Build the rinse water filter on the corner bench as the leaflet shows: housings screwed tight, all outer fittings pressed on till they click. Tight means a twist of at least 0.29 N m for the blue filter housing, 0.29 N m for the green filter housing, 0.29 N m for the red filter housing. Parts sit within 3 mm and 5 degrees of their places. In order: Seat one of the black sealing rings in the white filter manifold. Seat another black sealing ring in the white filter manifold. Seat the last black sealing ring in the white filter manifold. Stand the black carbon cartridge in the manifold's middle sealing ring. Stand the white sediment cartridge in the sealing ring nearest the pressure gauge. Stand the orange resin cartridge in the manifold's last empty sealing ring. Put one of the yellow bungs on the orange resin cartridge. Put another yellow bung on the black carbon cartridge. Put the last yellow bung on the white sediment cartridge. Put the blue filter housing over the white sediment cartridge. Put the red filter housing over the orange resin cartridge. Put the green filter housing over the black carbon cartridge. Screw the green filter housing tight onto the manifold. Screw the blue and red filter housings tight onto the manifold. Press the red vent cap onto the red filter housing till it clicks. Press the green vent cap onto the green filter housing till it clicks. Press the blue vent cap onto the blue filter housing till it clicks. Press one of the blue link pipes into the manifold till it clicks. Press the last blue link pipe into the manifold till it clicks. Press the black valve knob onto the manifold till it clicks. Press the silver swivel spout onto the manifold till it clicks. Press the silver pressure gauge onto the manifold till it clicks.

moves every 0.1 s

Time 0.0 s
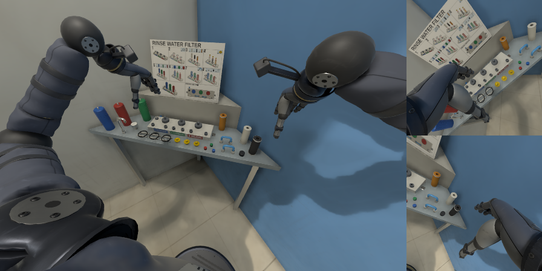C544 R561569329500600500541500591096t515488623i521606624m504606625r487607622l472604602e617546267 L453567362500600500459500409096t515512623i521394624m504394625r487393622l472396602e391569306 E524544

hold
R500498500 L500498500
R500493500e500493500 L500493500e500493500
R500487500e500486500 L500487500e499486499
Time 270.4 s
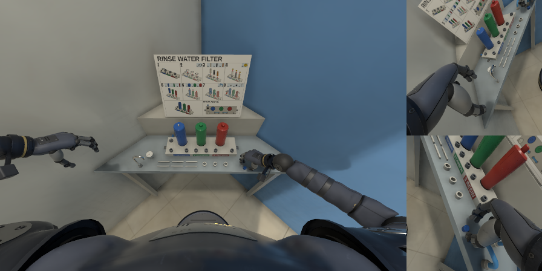C555 R563677320500600500435500576031t515524624i524569625m506570625r490540566l479539559e627603244 L394617304500600501438500421068t515495624i524411626m506412625r490460566l478461560e373525221 E500555

R499515500500501499500
R499516500
R500512500
R501507500
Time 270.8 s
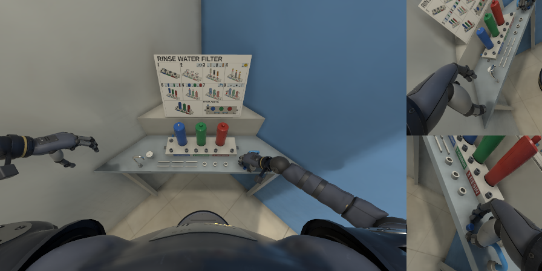C555 R563683320501600500436500577031t515524624i524569625m506570625r490540566l479539559e625606243 L394618304500600501438500421068t515495624i524411626m506412625r490460566l478461560e373525221 E500555

hold
hold
Rt500504500i500496500m500496500
Rt500505500m500495500
Rt500505500i500496500m500495500
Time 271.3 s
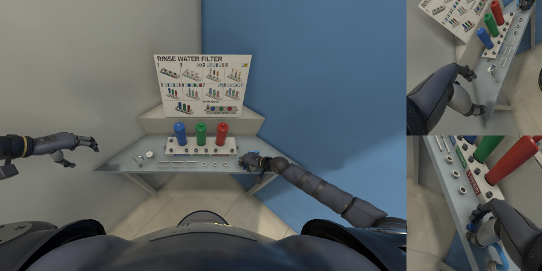C555 R563684320501600500436500577027t515526624i524568625m506568625r490540566l479539559e625607243 L394617304500600501438500421068t515495624i524411626m506412625r490460566l478461560e373525221 E500555

Rt500504500i500496500m500495500
Rt500504500i500496500m500495500
Rt500504500i500495500m500495500
Rt500504500i500495500m500495500
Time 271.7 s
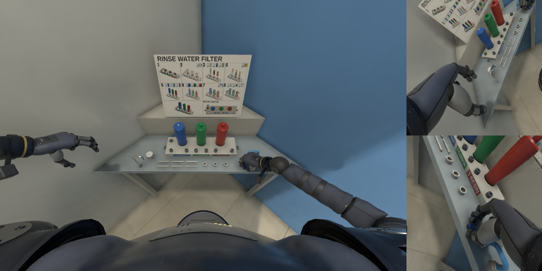C555 R563684320501600500436500577015t515532624i524562625m506561625r490540566l479539559e625607243 L394617304500600501438500421068t515495624i524411626m506412625r490460566l478461560e373525221 E500555

Rt500504500i500495500m500495500
Rt500501500i499500500m500499500
Rt500506498i499499499m500498498r500500499
Rt501510497i499497499m500497498r500500497l500500497
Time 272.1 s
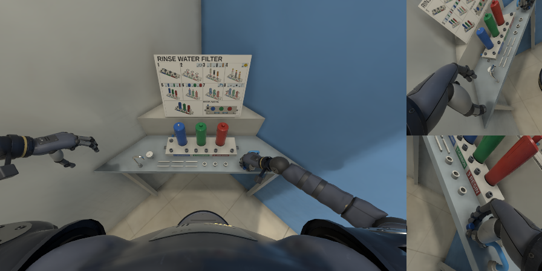C555 R563683320501600500436500577013t515532625i524560625m506559626r490540566l479539559e625606243 L394618304500600501438500421068t515495624i524411626m506412625r490460566l478461560e373525221 E500555

Rt501511497i499495499m500496498l501500497
R500499500i499494498m499495498r500500497
R500495500r500500497l501501498
R500490500l500500498
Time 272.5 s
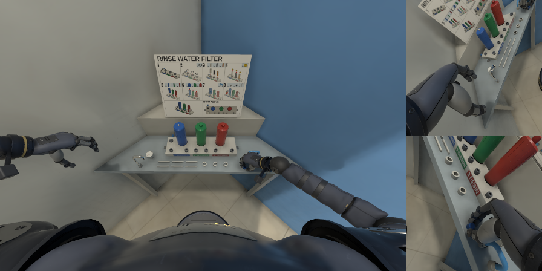C555 R563683320500600500436500577011t515533624i524560625m506558625r490540562l479540556e625606243 L394617304500600501438500421068t515495624i524411626m506412625r490460566l478461560e373525221 E500555

R500489500r500500497l500500498
R500490500r500500497l500500498
R500494500
Rr500501498l500501498
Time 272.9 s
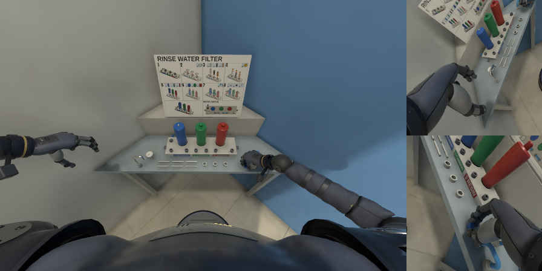C555 R563679320501600500436500577011t515533624i524560625m506558625r490540559l479540553e626604243 L394617304500600501438500421068t515495624i524411626m506412625r490460566l478461560e373525221 E500555

hold
hold
R500489500t500510497r499501499l500501499
R500477500
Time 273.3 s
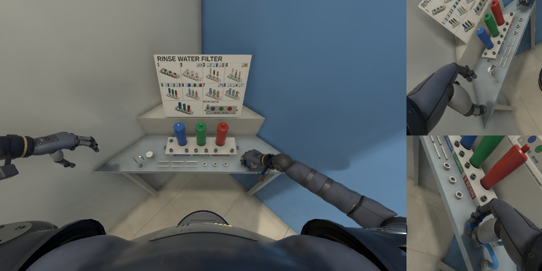C555 R563677320500600500436500577010t515533624i524560625m506558625r490541557l478541552e627604243 L394618304500600501438500421068t515495624i524411626m506412625r490460566l478461560e373525221 E500555

R501464500
R500454500r500501499
R500447500
R500444500
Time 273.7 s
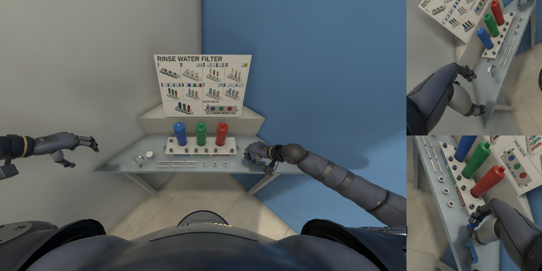C555 R563658320501600500436500577010t514534624i523560625m506558625r490542556l478542551e632595244 L394617304500600501438500421068t515495624i524411626m506412625r490460566l478461560e373525221 E500555

R500443500
R498445501
R486453506
R472463512
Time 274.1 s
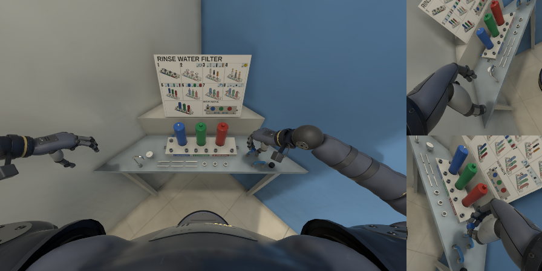C555 R561634321501600500436500577010t514533624i523560625m506558625r490542556l478542551e635588249 L394617304500600501438500421068t515495624i524411626m506412625r490460566l478461560e372525221 E500555

R459479518
R451493522
R447499524
R447499523
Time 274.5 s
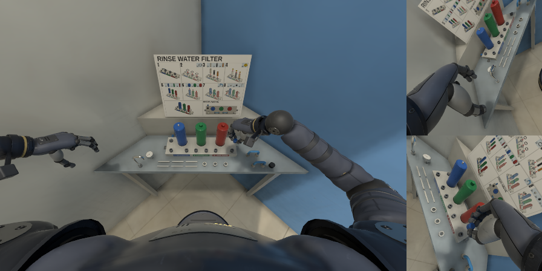C555 R538628331501600500436501577010t514534624i523560625m506558625r490542556l478542551e619603268 L394618304500600501438500421068t515495624i524411626m506412625r490460566l478461560e373525221 E500555

R448499522
R448499521
R448500522
R448500523
